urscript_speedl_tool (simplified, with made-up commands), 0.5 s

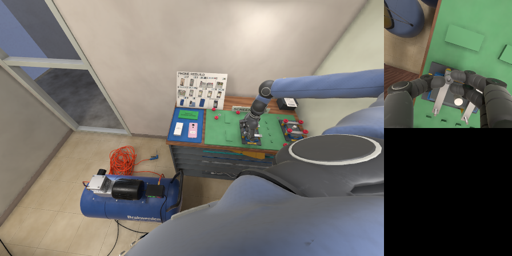R 367 801 575, 0 100 0, -16 0 99, 8, tips 0 -17 159, 15 14 160, -15 14 160. Base. Head -28 52. Camera 877, 0 79 61, 100 0 0

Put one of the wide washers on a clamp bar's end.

speedl(in_tool([0.000, -0.001, 0.006, 0.00, 0.00, 0.00]), a=5)
rq_move(255)
set_thumb([0.000, 0.000, 0.000])
set_index([0.000, 0.000, 0.000])
set_middle([0.000, 0.000, 0.000])
set_base([0.000, 0.000, 0.000])
set_head([0.00, 0.00])
